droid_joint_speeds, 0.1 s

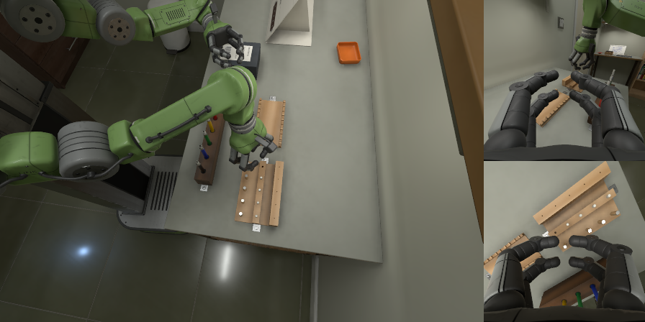R joints -23 2 50 54 126 123 -74, 555 -52 125, 18 -14 -97, -62 -79 0, 13, tips 18 -14 130, 18 14 131, -18 14 130, -18 -15 131. L joints 45 -15 56 34 135 -132 34, 477 252 190, 50 -87 0, -87 -50 0, 18, tips 18 17 147, 18 -17 147, -18 -17 147, -18 17 146. Torso joints 777. Base. Camera 561 -296 716, -7 37 -93, 100 6 -5

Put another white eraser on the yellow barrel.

[0.15, 0.16, -0.49, -0.04, 0.24, -0.78, 0.34, 0.90, 0.000, 0.000, 0.000, 0.000, 0.000, 0.000, 0.000, 0.000, 0.000, 0.000, 0.000, 0.000, 0.00, 0.00, 0.00, 0.00, 0.00, -0.01, 0.00, 0.86, 0.000, 0.000, 0.000, 0.000, 0.000, 0.000, 0.000, 0.000, 0.000, 0.000, 0.000, 0.000, 0.000, 0.000, 0.000, 0.00]
